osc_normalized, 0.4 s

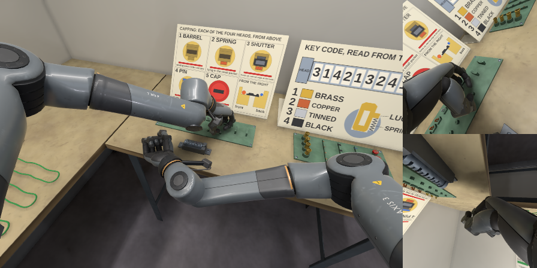R 529 190 918, 81 37 45, 16 61 -78, 0, tips 38 63 102, 25 42 64, 6 40 65, -13 37 59. L 619 -13 838, 0 0 -100, -74 67 0, 5, tips 17 -31 108, 25 -61 109, 6 -44 75, -13 -40 66. Base. Head 6 46. Camera 131 8 1322, 69 7 -72, 10 -99 0

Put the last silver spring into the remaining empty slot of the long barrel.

[0.000, 0.000, 0.000, 0.000, 0.000, 0.000, 1.00, 0.000, 0.000, 0.000, 0.000, 0.000, 0.000, 0.000, 0.000, 0.000, 0.000, 0.000, 0.000, 0.003, -0.001, -0.014, 0.000, 0.000, 0.000, 1.00, 0.000, -0.031, 0.000, -0.007, 0.033, 0.002, 0.000, 0.000, 0.000, 0.000, 0.000, 0.000, 0.000, 0.000, 0.000, 0.000, 0.000]
